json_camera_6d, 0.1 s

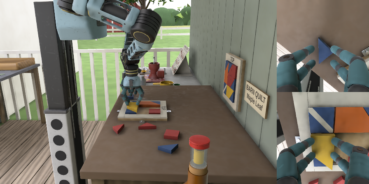R -28 47 1192, 3 96 29, 100 0 -9, 34, tips 19 -25 131, 19 25 130, -19 25 130, -19 -25 130. L -48 1 1399, 3 96 29, 70 18 -69, 33, tips 19 24 131, 19 -25 131, -19 -25 131, -19 25 131. Base. Camera 446, -3 -96 -29
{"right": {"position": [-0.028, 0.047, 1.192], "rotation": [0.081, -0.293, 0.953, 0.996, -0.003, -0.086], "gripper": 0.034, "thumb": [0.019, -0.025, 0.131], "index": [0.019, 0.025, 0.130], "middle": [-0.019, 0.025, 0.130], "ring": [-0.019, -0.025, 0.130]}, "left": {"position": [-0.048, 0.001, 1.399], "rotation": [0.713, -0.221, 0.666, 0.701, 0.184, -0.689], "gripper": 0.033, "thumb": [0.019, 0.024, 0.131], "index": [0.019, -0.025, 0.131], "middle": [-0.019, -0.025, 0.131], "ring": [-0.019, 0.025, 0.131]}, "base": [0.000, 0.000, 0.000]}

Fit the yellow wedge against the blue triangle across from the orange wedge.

{"right": {"position": [-0.027, 0.053, 1.194], "rotation": [0.081, -0.293, 0.953, 0.996, -0.003, -0.086], "gripper": 0.020, "thumb": [0.019, -0.016, 0.128], "index": [0.019, 0.011, 0.126], "middle": [-0.019, 0.010, 0.126], "ring": [-0.019, -0.010, 0.126]}, "left": {"position": [-0.048, 0.008, 1.401], "rotation": [0.712, -0.222, 0.666, 0.701, 0.185, -0.689], "gripper": 0.028, "thumb": [0.019, 0.023, 0.131], "index": [0.019, -0.024, 0.131], "middle": [-0.019, -0.024, 0.131], "ring": [-0.019, 0.024, 0.131]}, "base": [0.000, 0.000, 0.000]}
